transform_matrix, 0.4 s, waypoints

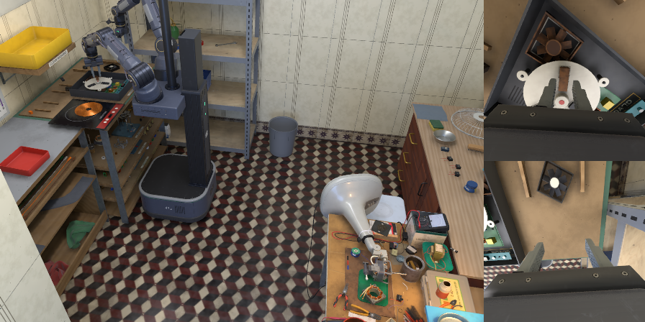R 456 -429 196, 0 2 -100, 1 -100 -2, 72. L 546 -160 88, 0 0 -100, -86 -51 0, 28. Base. Camera -837 2081 1316, 14 -77 -62, -98 -19 1
right matrix: 1.000 0.008 -0.001 0.456 0.008 -1.000 0.017 -0.429 -0.001 -0.017 -1.000 0.196; gripper: 0.072
left matrix: 0.506 -0.863 -0.001 0.546 -0.863 -0.506 0.004 -0.160 -0.004 -0.001 -1.000 0.088; gripper: 0.028
base: 0.000 0.000 0.000

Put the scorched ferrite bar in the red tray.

right matrix: 1.000 0.008 -0.001 0.456 0.008 -1.000 0.016 -0.428 -0.001 -0.016 -1.000 0.196
left matrix: 0.506 -0.862 -0.001 0.546 -0.862 -0.506 0.004 -0.159 -0.004 -0.001 -1.000 0.069
